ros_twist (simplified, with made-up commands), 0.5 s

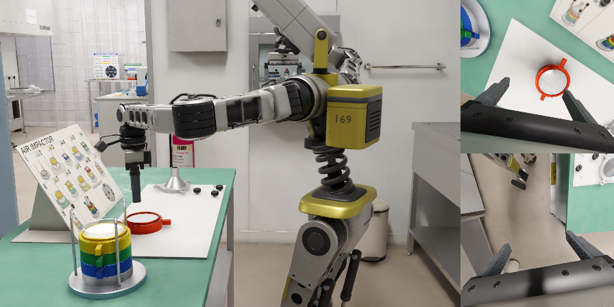R 330 -330 372, 0 0 -100, 79 61 0, 110. L 378 426 131, -1 0 -100, 73 -68 -1, 107. Base. Camera -503 1298 496, 54 -82 -21, -84 -55 -1

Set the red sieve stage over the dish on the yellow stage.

right_twist: {linear: {x: 0.000, y: 0.000, z: 0.000}, angular: {x: 0.00, y: 0.00, z: 0.00}}
right_gripper: {position: 0.110}
left_twist: {linear: {x: 0.049, y: -0.087, z: -0.100}, angular: {x: 0.00, y: 0.00, z: 0.56}}
left_gripper: {position: 0.110}
cmd_vel: {linear: {x: 0.000, y: 0.000}, angular: {z: 0.000}}
